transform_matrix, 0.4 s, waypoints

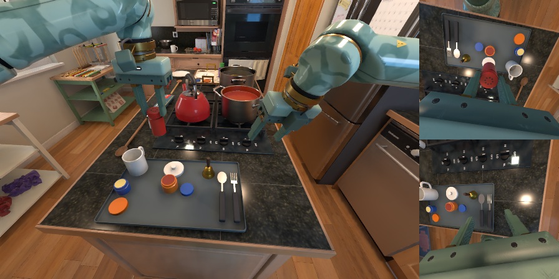R 433 -216 255, 30 16 -94, 0 -98 -17, 67. L 517 64 310, -1 0 -100, 30 95 0, 37. Base. Head -10 39. Camera 140 -15 502, 76 -13 -63, -17 -98 0
right matrix: 0.955 -0.001 0.297 0.433 -0.053 -0.985 0.165 -0.216 0.292 -0.173 -0.941 0.255; gripper: 0.067
left matrix: -0.954 0.300 -0.010 0.517 0.300 0.954 -0.002 0.064 0.009 -0.005 -1.000 0.310; gripper: 0.037
base: 0.000 0.000 0.000
head: -0.174 0.681

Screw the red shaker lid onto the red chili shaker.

right matrix: 0.863 0.254 0.437 0.448 0.108 -0.937 0.332 -0.167 0.494 -0.239 -0.836 0.261
left matrix: -0.912 -0.410 -0.006 0.519 -0.410 0.912 0.003 0.065 0.004 0.005 -1.000 0.313; gripper: 0.000
